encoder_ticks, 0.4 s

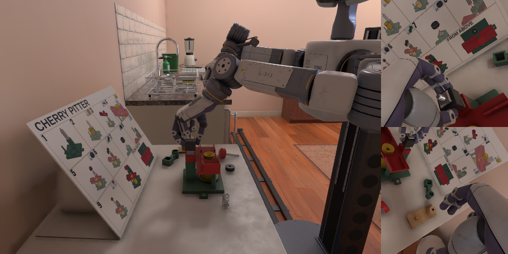R joints 98 32 -78 117 75 -78 52, 478 -1 233, 0 0 -100, 82 58 0, 62, tips 15 8 125, 24 85 126, 6 86 125, -10 40 66, -21 39 59. L joints 87 61 -84 110 61 -70 54, 582 269 137, 1 -1 -100, -100 -1 -1, 25, tips 15 -27 124, 24 -67 125, 6 -67 125, -10 -42 56, -22 -42 50. Torso joints 635. Camera 571 909 402, 2 -94 -33, -100 -1 -1
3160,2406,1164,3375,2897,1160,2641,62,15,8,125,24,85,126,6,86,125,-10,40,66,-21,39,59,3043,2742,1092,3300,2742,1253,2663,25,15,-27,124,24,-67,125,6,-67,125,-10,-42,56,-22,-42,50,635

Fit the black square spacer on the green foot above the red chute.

3160,2406,1163,3374,2897,1160,2641,62,15,8,125,24,85,126,6,86,125,-10,40,65,-22,39,60,3024,2742,1087,3300,2723,1269,2671,10,17,-45,119,23,-58,123,5,-59,122,-10,-42,57,-21,-41,51,635
